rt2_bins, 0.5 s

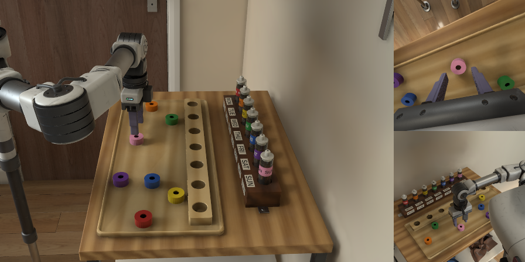R 535 180 64, 1 0 -100, -15 99 0, 51. Base. Camera 939 -804 696, -20 83 -53, 97 25 2

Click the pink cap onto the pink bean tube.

0 127 128 123 128 128 128 136 128 128 128
